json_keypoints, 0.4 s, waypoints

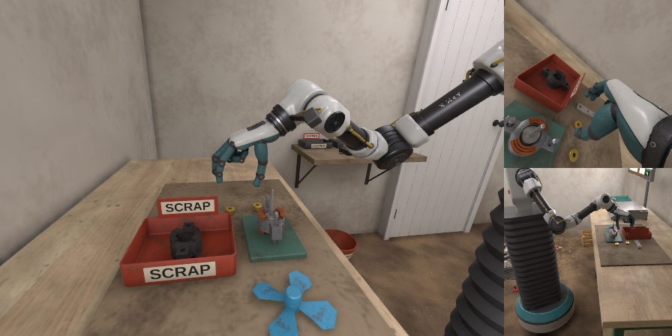R 531 -482 126, 17 -12 -98, 91 -37 21, 69, tips 15 5 125, 23 89 126, 7 89 126, -10 41 65, -22 39 59. Base. Camera 759 -69 307, -51 -80 -31, -85 53 2
{"arm": {"points": [510.6, -466.7, 243.6, 490.8, -465.1, 117.1, 571.9, -498.0, 135.6], "thumb": [14.9, 4.5, 124.5], "index": [23.4, 88.6, 125.6], "middle": [6.5, 89.4, 125.7], "ring": [-9.8, 41.0, 65.0], "little": [-21.5, 39.3, 58.9]}, "base": [0.0, 0.0, 0.000]}

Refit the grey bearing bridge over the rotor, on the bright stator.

{"arm": {"points": [521.0, -535.5, 191.3, 527.7, -552.5, 64.6, 602.4, -580.9, 103.7], "thumb": [15.0, 3.9, 124.5], "index": [23.9, 88.8, 125.5], "middle": [6.5, 88.9, 125.7], "ring": [-9.8, 40.0, 65.9], "little": [-21.3, 39.4, 58.9]}, "base": [0.1, 0.1, 0.000]}
